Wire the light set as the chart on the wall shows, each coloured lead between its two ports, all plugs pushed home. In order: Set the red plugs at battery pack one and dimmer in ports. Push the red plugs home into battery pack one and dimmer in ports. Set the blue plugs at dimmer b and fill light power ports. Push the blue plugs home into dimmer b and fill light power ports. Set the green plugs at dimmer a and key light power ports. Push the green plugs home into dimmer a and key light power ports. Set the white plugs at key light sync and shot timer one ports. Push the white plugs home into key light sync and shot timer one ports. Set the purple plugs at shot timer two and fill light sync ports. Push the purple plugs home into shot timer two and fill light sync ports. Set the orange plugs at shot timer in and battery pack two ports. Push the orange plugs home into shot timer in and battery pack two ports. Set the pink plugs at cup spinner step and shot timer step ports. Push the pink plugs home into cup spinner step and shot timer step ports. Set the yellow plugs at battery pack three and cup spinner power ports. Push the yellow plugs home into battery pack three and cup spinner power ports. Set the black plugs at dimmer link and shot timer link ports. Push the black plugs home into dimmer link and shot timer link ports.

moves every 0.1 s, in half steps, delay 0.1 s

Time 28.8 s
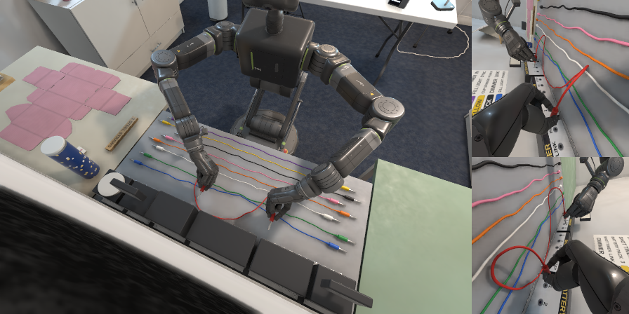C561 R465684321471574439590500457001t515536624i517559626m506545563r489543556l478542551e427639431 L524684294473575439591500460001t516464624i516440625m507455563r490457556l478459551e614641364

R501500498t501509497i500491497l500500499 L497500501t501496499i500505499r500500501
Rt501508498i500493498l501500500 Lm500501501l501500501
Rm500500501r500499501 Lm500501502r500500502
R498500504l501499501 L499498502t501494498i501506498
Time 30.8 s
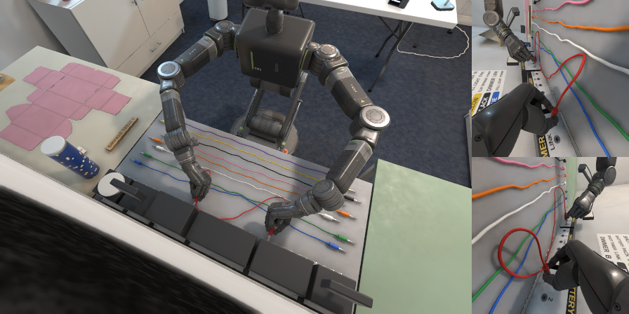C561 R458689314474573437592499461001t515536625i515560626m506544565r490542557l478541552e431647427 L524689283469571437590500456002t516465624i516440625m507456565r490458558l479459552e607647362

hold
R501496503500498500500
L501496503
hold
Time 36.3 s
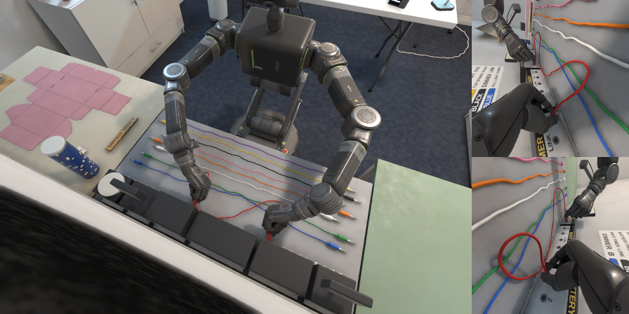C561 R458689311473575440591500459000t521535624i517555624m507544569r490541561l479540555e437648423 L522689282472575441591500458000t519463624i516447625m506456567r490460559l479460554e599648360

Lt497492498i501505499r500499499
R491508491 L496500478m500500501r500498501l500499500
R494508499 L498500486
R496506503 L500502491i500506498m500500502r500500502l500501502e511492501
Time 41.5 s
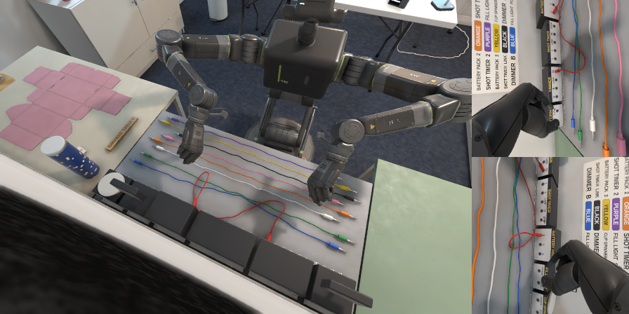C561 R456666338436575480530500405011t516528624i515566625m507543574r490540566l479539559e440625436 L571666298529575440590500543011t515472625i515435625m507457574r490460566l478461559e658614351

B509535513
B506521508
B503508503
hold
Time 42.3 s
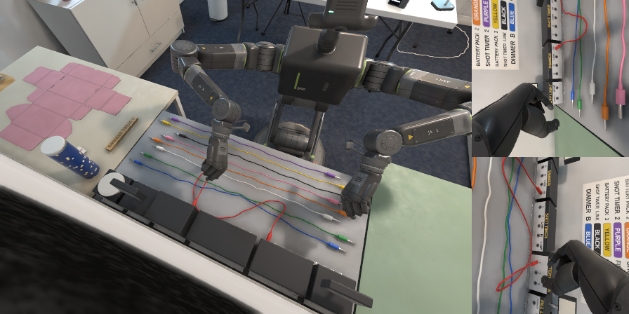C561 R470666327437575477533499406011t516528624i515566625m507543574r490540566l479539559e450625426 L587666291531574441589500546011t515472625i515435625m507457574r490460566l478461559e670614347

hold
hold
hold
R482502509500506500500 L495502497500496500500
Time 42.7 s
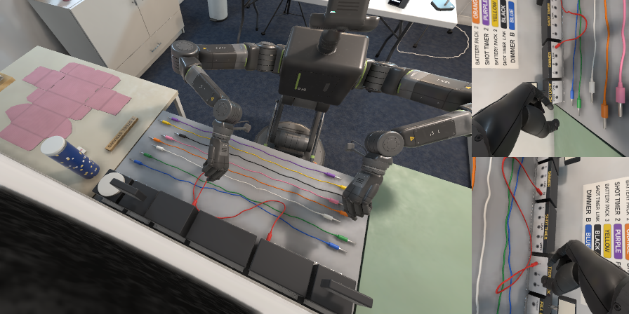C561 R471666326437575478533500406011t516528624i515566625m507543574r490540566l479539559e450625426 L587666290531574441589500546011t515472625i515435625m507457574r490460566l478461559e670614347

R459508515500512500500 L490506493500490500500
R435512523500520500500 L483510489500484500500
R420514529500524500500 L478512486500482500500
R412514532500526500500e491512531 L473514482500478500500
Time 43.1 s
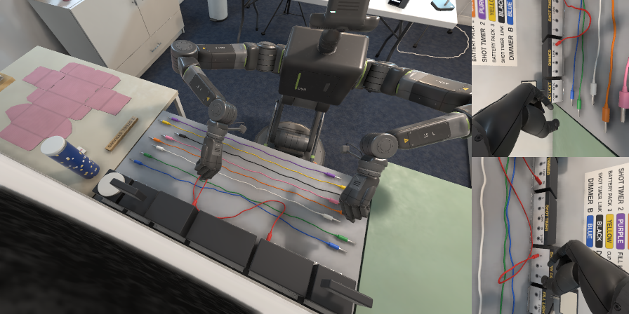C561 R460668330435575485523500403011t516528624i515566625m507543574r490540566l479539559e448629431 L585668288536575444584500554011t515472625i515435625m507457574r490460566l478461559e662614344

R409514533500528500500e493512528 L471514481500476500500
R409510533500528500500e494510524 L471514481498476499500
R409512534502528501500e494512524 L472514479498474499500
R409508533499528502500e496512516 L473510477499474502500
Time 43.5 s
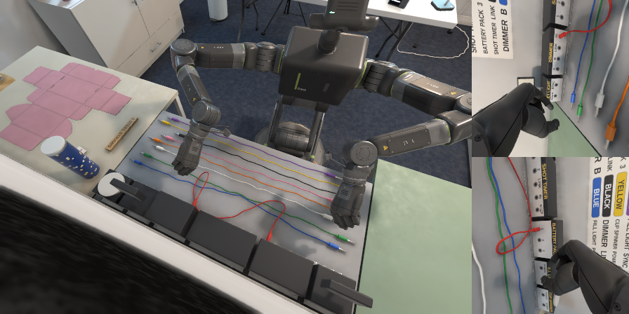C561 R440672337434575498502500400011t515528624i515566625m507543574r490540566l479539559e446631438 L579672284546574451574499568011t515472625i515435625m507457574r490460566l478461559e648614339

R411512533499528502500e496512516 L474512480499476502500
R409510533499528502500e498508508 L474514480500476500500
R409510533502528501500e499506502 L476516481500476500500
R412516532502526501500e499508502 L478518482498478499500
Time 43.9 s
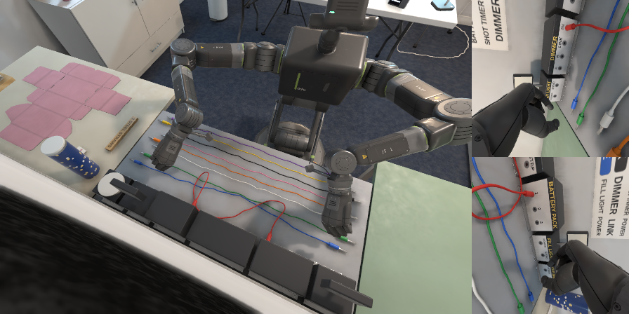C561 R419675344435575512481500402011t515528624i515566625m507543574r490540566l479539559e446633440 L573675279554575461559500581011t515472625i515435625m507457574r490460566l478461559e635617337

R420520529500524500500e499508497 L481520484498482499500
R431522526499522502500 L484520487500486500500
R445520519499518502500 L489520490500488500500
R461516514499512502500 L493516492499490502500
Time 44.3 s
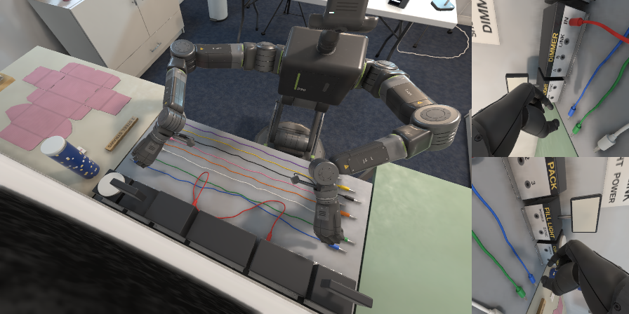C561 R402680350438575524464500407011t515528624i515566625m507543574r490540566l479539559e445635440 L569680276559574468548499588011t515472625i515435625m507457574r490460566l478461559e625621335

R477512511499508502500 L496514495499494502500
R489506508 L499506497
R498500504500502500500 L500502500500498500500
hold
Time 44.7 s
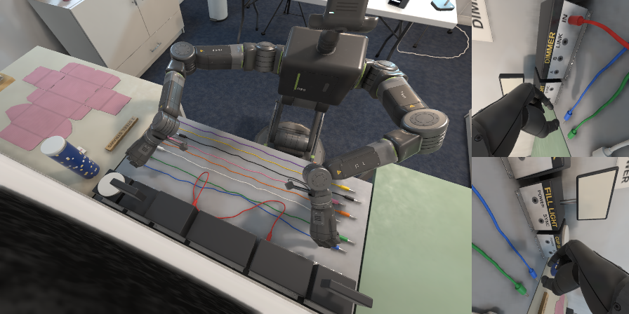C561 R398683352439574527460500408011t515528624i515566625m507543574r490540566l479539559e445636440 L568682275560575470545500590011t515472625i515435625m507457574r490460566l478461559e623623335

hold
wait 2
R504494500 L504496500
hold
hold
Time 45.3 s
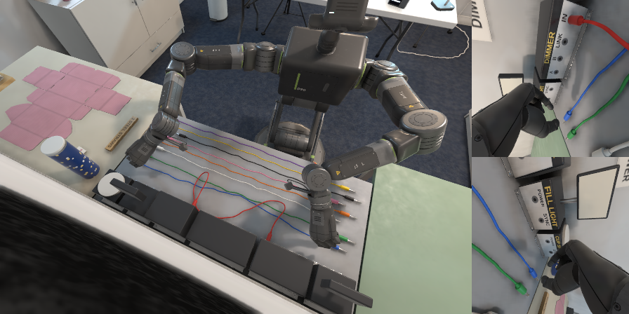C561 R398683352439575527459500409011t515528624i515566625m507543574r490540566l479539559e445636439 L568683275560574471544500590011t515472625i515435625m507457574r490460566l478461559e623623335

hold
R495516504 L510516498
R487534509500502500500 L519536494498498499500
R478546511 L525548490e503522495
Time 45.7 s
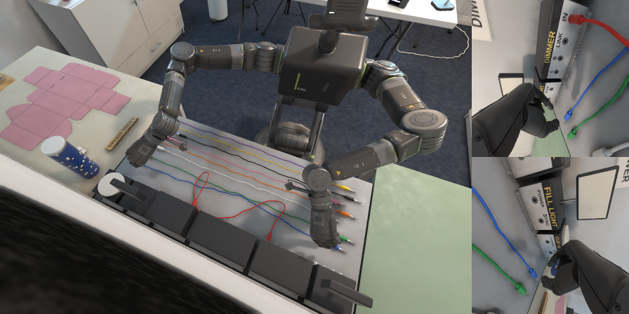C561 R397685353439575527459500409011t515528624i515566625m507543574r490540566l479539559e445637439 L569685275560574471544500590011t515472625i515435625m507457574r490460566l478461559e623625334

R477544511500502500500 L526544489500498500500
R480534512 L525534490
R486520511 L522524493
R492508507 L513512497
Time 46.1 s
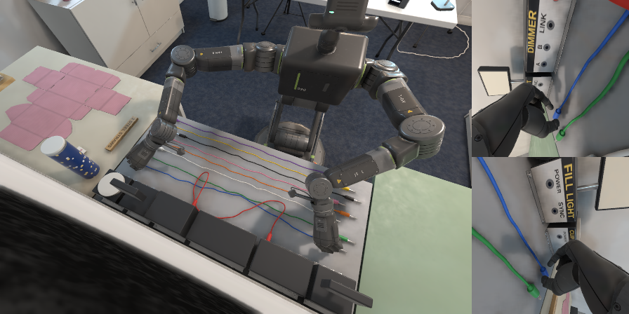C561 R392694355440575528458500409011t515528624i515566625m507543574r490540566l479539559e445639439 L574694272561574472542500591011t515472625i515435625m507457574r490460566l478461559e625629334

L504502500
hold
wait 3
Rt500504500i501495500 Lt500494500i500505500
hold
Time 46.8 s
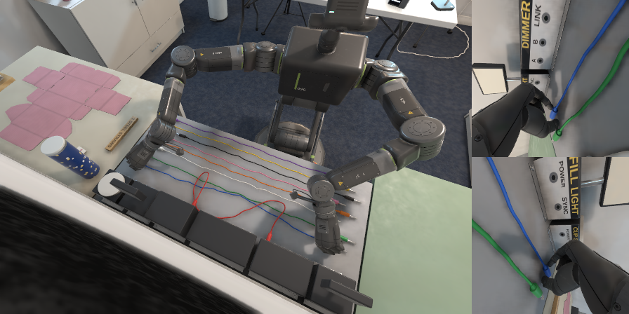C561 R391695355440575528458500409011t515528624i515566625m507543574r490540566l479539559e445640439 L575695272561574472543500591011t515472625i515435625m507457574r490460566l478461559e626629333

Rt500504500i501494500 Lt500494500i500505500
Rt500504500i501493500 Lt500495500i500505500
Rt500504500i501493499 Lt500499500
Rt500504500i501492499 Lt501495498i501506498r500500499
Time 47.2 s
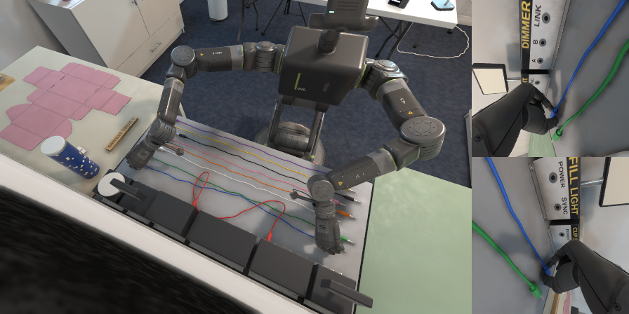C561 R391695355440575528458500409004t515533624i516561626m507543574r490540566l479539559e445639439 L575695272561574472543500591003t515466625i515440626m507457574r490460566l478461559e626629333

Rt500502499i501494498 Lt501489496i502510496m500500497r500500497l501499498
Rt501508497i502490496m500500498r500500499l500500499 Lt502484494i503513494
Rt501513495i502485494m500500497r500500497l501500497 Li502513495m500500497r500500497l501499497
Rt501515495i502485495m500500497 Lt501486495m500500497r500500497
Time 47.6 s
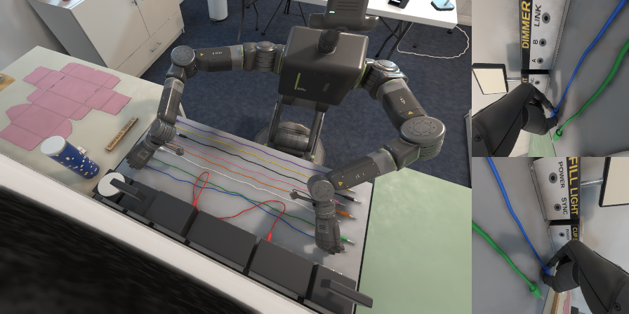C561 R391695355440575528458500409002t515534624i516558625m507543573r490540565l479539559e445640439 L575695272561574472542500591001t515465624i516441625m507457571r490460564l479460557e626629333

R510490498t501512496i502488496m500500497r500500497l501501497 L495490504m500500497r500500497l500500498
R525478495t502513496i503487495m500500497r500500497 L482478513500502500500i502514495m500500497r500500497l500500498
R540458496499492502500t502512497i502488496m500500497l500500498 L476460526500508500500
R548440511499480502500t501507498i501493498m500500497r500500497l500500498 L484444541500520500500m500500497r500499497l500499498e516458508
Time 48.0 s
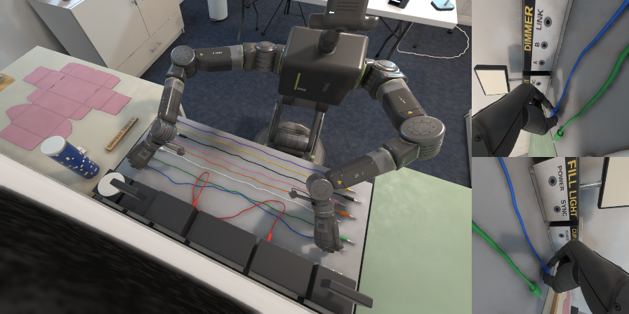C561 R393694354440575528458500409001t515534624i516557626m507543570r490540561l479540555e445639439 L573693273561574471543500590001t515464624i516441625m507456568r490460561l479460555e625628334

R551432524500472500500t501506498i500494498m500500497l500500498 L495434549499528502500
R552430531501466498500t501507498i501493498m500500497r500501498l500501498 L500430554499534502500m500500497r500499498l500499498
R549438527501464498500t501509497i501491497m500500497 L498438548500536500500
R545446521500464500500t501510497i502490497m500501498r500501498l500501499 L497446541501536498500m500499498r500499498l500499498
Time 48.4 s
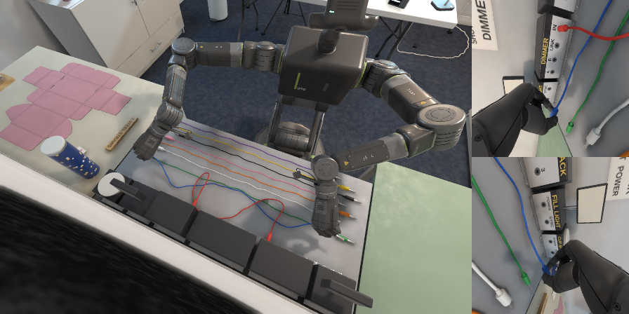C561 R404679359435574514479500402002t515534624i516558626m507544566r490541558l479540553e445639456 L569679283552574458562501578001t515464624i516441625m507456565r490459558l478459552e636616337

R540456514500464500500t501512496i502489496m500501498l500501499 L494458535502534501500
R537466507500464500500t501513496i502487495r499501499l500501499 L490468529502534501500e537480512
R533476501500464500500t501511497i502489496r499501499 L486478522500534500500
R531486496500464500500t501507498i501493498 L485488517500534500500
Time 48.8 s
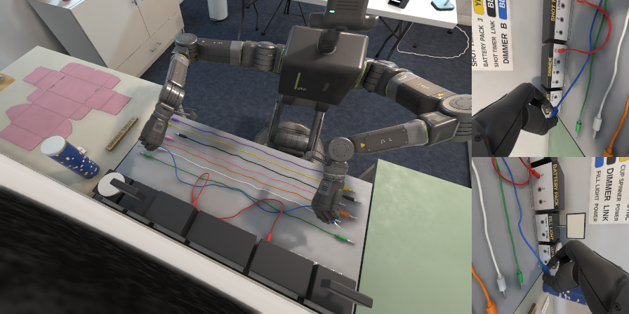C561 R413671360433574496506500400002t516534624i516557625m507545564r490542557l478542551e446641464 L567670290540574446581500559001t515464624i516441625m507455563r490458556l478458551e644612339

R529494492501466498500t500506498i500494498r500501500 L485496512500534500500
R528498489501466498500i500494498m500500501l501500501 L484496510500536500500
R527498487500464500500r500500501 L485496508500536500500
R526496489500464500500 L484498510502536501500
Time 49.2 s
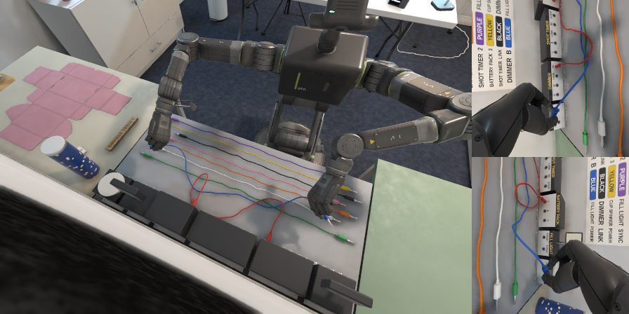C561 R419670357437575479532500405002t515533624i516558626m507545564r490543557l478542552e446642467 L562669292525574437593500536001t515464624i516441625m507455563r490458556l478458551e650614340

R526496489500464500500 L482500509502534501500e517506502
R526498489500464500500 L483500507500534500500e516500504
R525500486500464500500 L481502506500536500500e511504501
R524502483500464500500m500500501l500499500 L480504503499536502500e506502501
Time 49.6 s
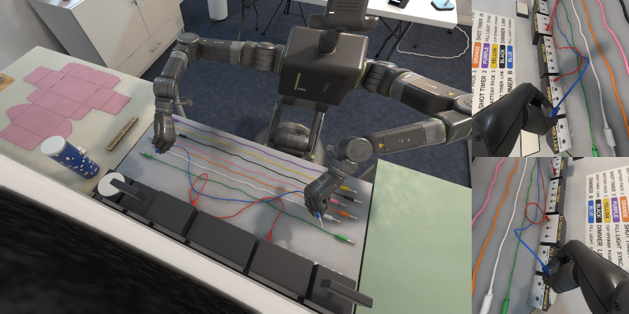C561 R424670354445575463556500417002t515534624i516558626m507545564r490542558l479542552e446642466 L557670293508574433599499511001t515464624i516441625m507455563r490458556l478458551e653615340

R523512478500464500500 L479512498502536501500e499506497
R519522471500464500500 L476522490502534501500e488508494
R515528463500464500500e491486460 L471528483500534500500e480514487
R510534458498466499500 L471534478500534500500e476528486
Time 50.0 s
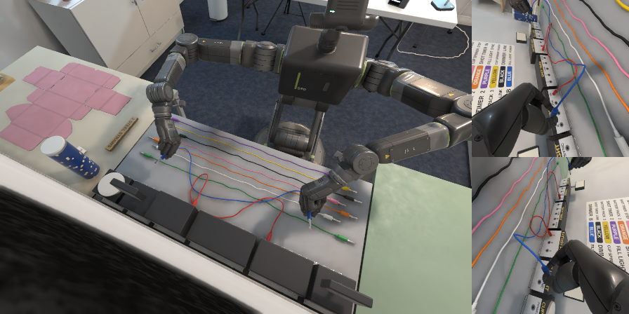C561 R429674348457575449576500435002t515534624i516558626m507545565r490542558l478541552e445640460 L551674292490574434599500484001t515464624i516441625m507455563r490458556l478458551e651617339

R508532457497470501500 L472536475499530502500
R508536462500474500500 L474536476499526502500
R505530469500478500500 L480532481500522500500
R503520477499484502500 L487522486498516499500
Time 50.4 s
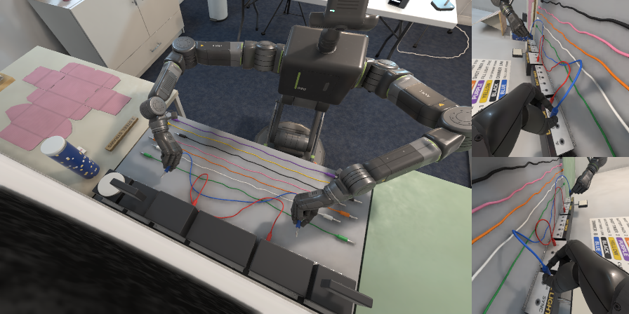C561 R430682339469575441588500453002t515534624i516558626m507545565r490542558l478541552e444639449 L544682287476575438593500464001t515464624i516441625m507455563r490458556l478458551e647629335

R505510487499490502500 L492510494497510501500
L498502499
hold
hold
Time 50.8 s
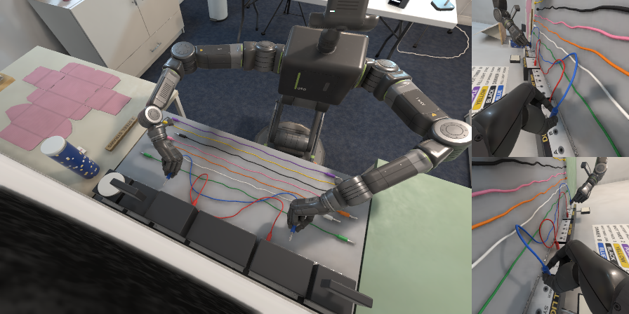C561 R431685336472574439591500458002t515533624i516558626m507545565r490542558l478541552e445639446 L542684285472574439591500458001t515464624i516441625m507455563r490458556l478458551e646633334

hold
R492506498 L505508491
R485512495 L509514482
R483514494 L510516480
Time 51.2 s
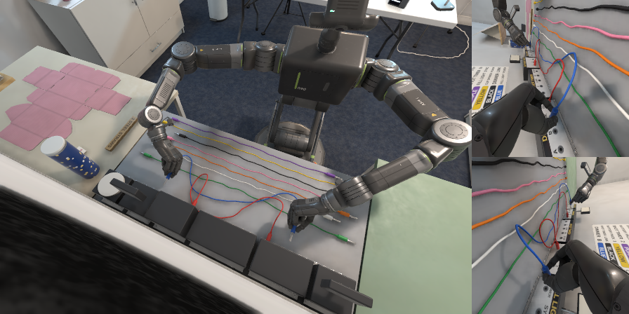C561 R429686335472574439591500458002t515533624i516558626m507545565r490542558l478541552e445640444 L543686284472574439591500458001t515464624i516441625m507455563r490458556l478458551e646635334

R485510495 L509512482
R489508499 L508508488
R495502497499498502500 L505504494
R497498496 L502500492
